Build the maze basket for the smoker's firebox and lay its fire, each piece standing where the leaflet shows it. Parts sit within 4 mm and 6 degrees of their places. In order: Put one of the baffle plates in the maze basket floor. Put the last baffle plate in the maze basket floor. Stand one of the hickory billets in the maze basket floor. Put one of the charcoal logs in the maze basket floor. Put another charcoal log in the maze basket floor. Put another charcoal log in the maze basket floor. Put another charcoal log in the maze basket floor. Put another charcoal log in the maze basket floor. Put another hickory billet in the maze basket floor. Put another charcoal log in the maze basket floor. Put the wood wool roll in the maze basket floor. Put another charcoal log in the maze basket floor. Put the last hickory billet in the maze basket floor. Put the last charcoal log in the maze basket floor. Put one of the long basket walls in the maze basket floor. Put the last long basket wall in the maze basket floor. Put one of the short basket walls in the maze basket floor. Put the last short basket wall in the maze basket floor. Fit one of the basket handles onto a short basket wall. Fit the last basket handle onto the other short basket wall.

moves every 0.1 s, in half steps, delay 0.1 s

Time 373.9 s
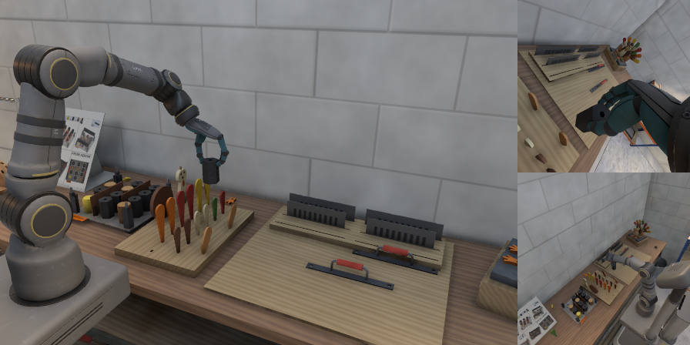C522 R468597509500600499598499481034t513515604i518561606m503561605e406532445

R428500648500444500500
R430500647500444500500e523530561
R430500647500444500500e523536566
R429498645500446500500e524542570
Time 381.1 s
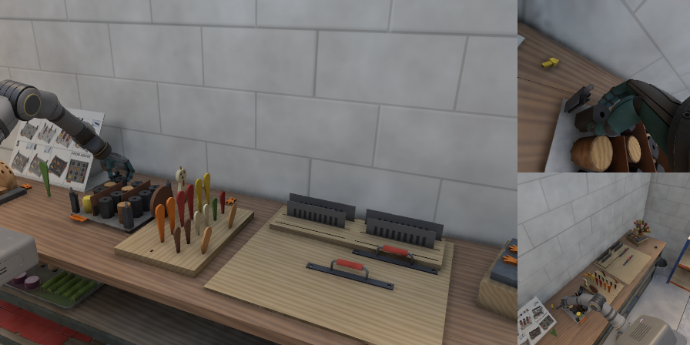C522 R379648595498600501583501556036t512513605i517562606m504562606e351560511

Rt500498500i500502500m500503500
Rt500496500i500504500m500504500
Rt500497500m500504500
Rt500500499i500503500m500503499
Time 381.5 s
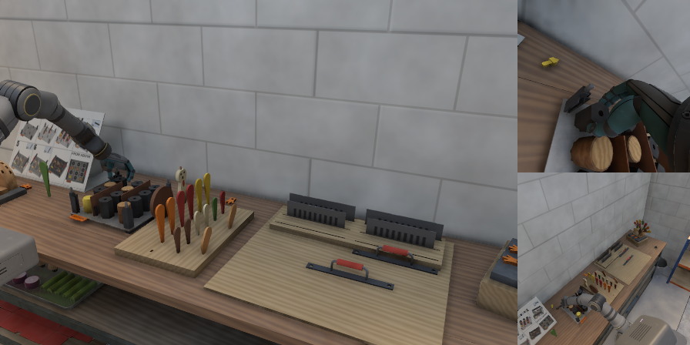C522 R379648594498600501583501556042t512510605i517565606m504566606e351560511

Rt500502500m500501499
Rm499500499
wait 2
Rt500505500i500495500m500495500
hold
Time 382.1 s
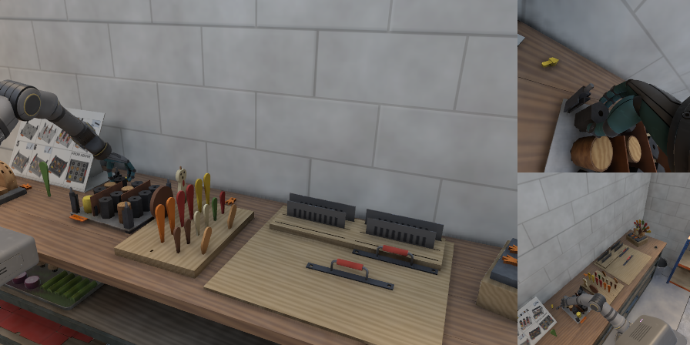C522 R379648594498600501583501556043t513512605i517567606m503567605e351560511

Rt500505500i500494500m500495500
R502500499t500499500i500494500m500495500
Rt500503500i500497500m500499500
Rt501509499i500496499m500499500
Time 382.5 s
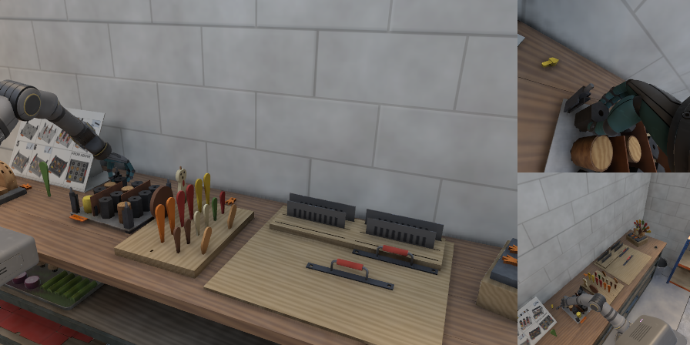C522 R379648594498600501583501556036t512513605i517561606m503561605e351560511

Rt501515497i500494498m500499499
Rm500498499
R502498499t501514497i500491498m500495498
R501494497i500490498m500494499
